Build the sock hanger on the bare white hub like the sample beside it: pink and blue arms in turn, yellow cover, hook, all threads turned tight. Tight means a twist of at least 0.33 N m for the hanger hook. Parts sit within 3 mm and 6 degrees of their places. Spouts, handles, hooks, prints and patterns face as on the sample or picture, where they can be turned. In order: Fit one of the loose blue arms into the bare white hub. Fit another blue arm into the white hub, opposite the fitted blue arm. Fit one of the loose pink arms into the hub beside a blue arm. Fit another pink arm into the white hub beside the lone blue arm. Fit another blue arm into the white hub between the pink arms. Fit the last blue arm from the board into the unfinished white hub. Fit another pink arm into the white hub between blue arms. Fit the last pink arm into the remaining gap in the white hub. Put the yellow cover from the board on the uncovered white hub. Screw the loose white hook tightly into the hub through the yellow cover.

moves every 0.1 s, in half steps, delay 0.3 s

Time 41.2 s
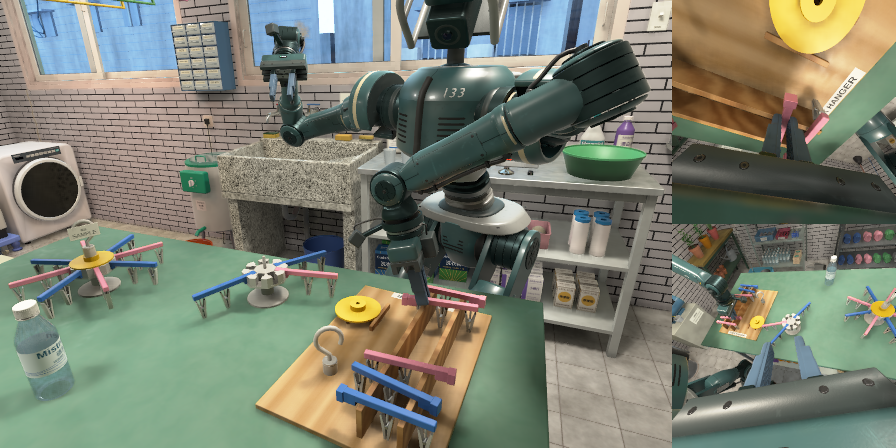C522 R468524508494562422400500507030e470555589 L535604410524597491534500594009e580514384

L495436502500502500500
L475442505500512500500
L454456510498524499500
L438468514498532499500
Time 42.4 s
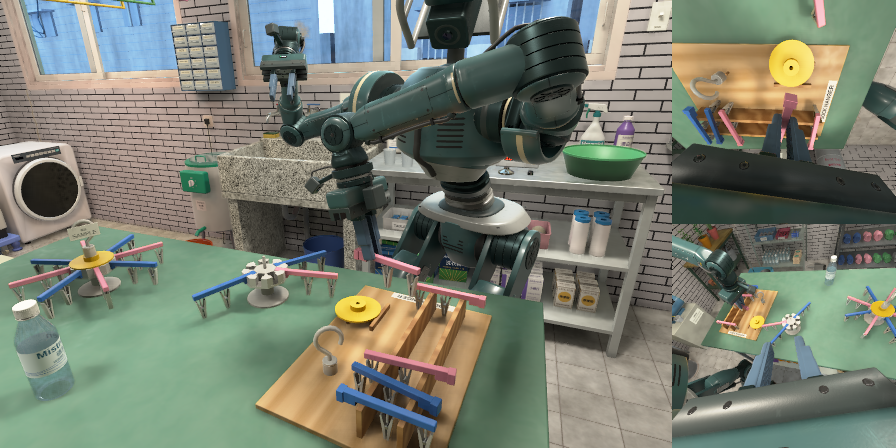C522 R468524508494562422400500507030e470555589 L510583416518597481572500569009e562508395

L427496518500536500500
L427498518500536500500
L427500518499538502500
L427502518499538502500
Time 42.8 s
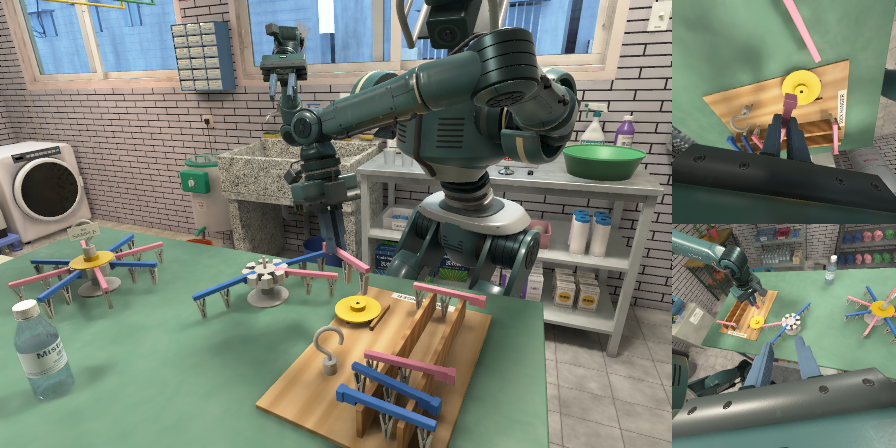C522 R468524508494562422400500507030e470555589 L496582419513596477587500550009e554509401

L426504520502538501500
L426508520500538500500
L426510520499538502500
L429514519499538502500
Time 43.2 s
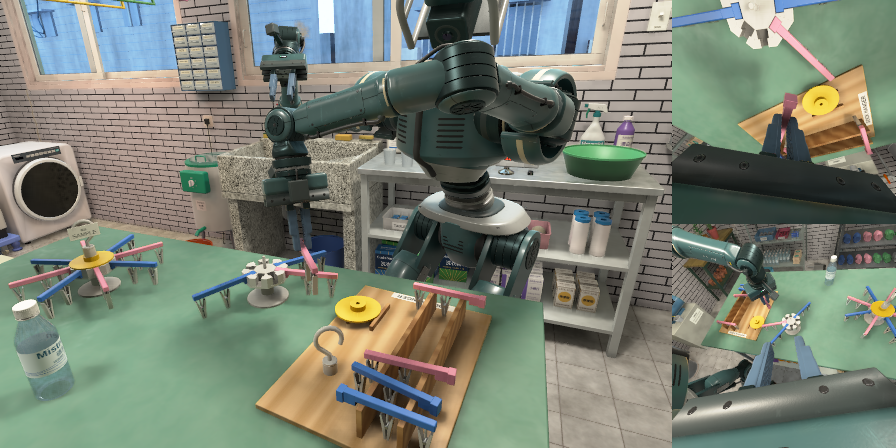C522 R468524508494562422400500507030e469555589 L479582423505596474598500522009e543514411

L432522516499536502500
L450534514499526502500
L468544510499516502500
L486546504500508500500
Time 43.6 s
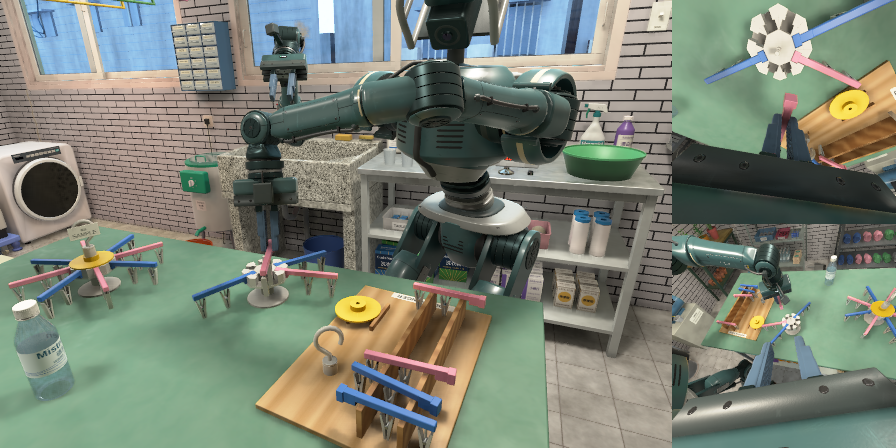C522 R468524508494562422400500507030e469555589 L465584427499596474600500498009e536519419

L496542500
L500526500
L500510500
hold
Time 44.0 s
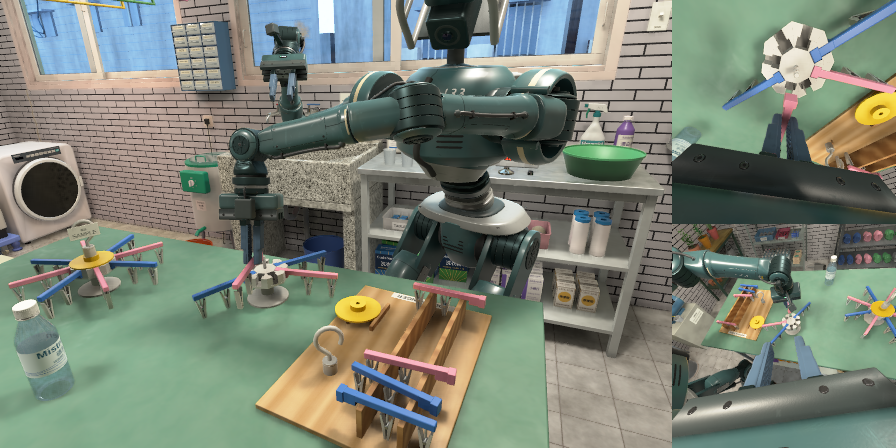C522 R468524508494562422400500507030e470555589 L458593429495596474599501484009e532528425

hold
L500502500
L500506500
L500508500
L502510501
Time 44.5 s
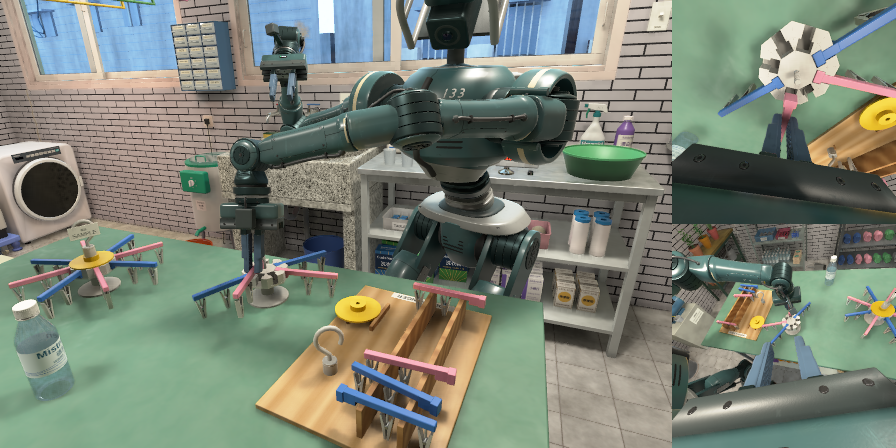C522 R468524508494562422400500507030e470555589 L458596428495596474599501484009e532528426

L502510501
L500512500
L498510499
L500510500
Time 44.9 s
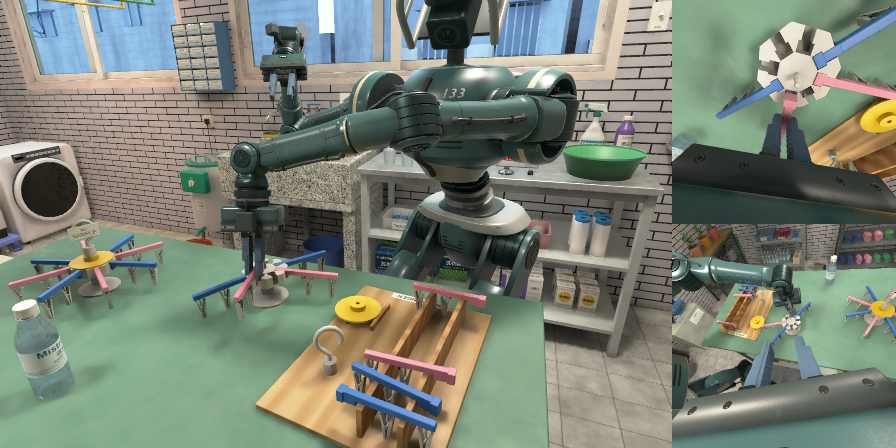C522 R468524508494562422400500507030e470555589 L458598429495596474599501484009e532529426

L500510500
L500512500
L500510500
L500510500
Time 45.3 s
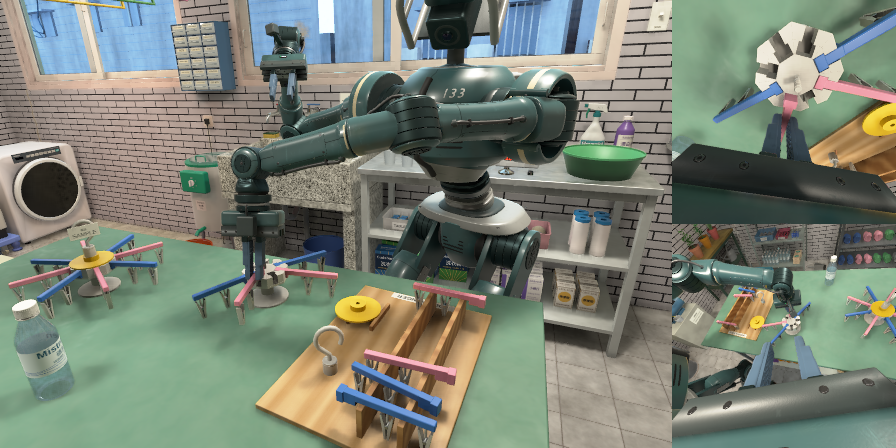C522 R468524508494562422400500507030e470555589 L458600429495596474599501484009e531531426

L500510500
L500510500
L500508500
hold
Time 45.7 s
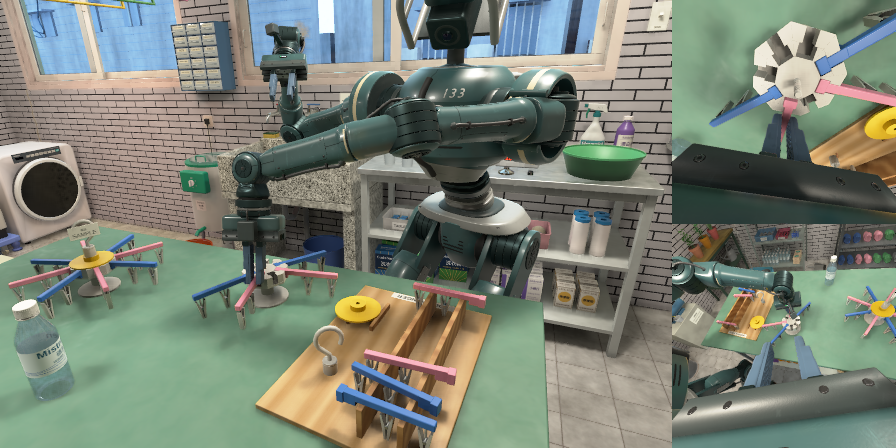C522 R468524508494562422400500507030e470555589 L458602428495596474599501484009e531532426

hold
L500500500500500500512
hold
hold
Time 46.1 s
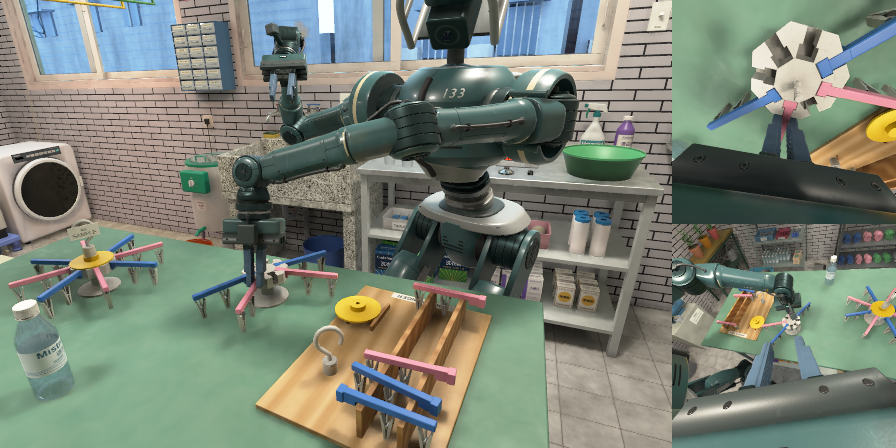C522 R468524508494562422400500507030e470555589 L458603428495596474599501484009e531533426

hold
L500496500
L501482498
L505466496503498499500
L515460481510490498500
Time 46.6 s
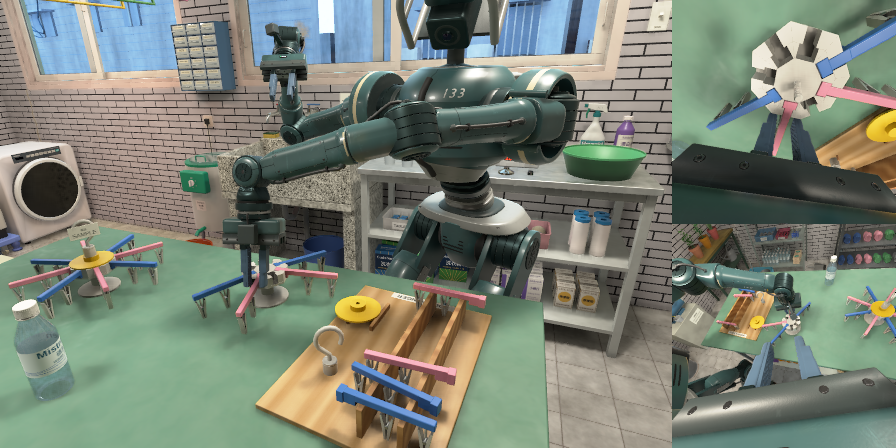C522 R468524508494562422400500507030e470555589 L458603428495596474599501484021e531533426

L527464462517482498505
L536472449523476499500
L543478446526472498500
L544482444527472501500
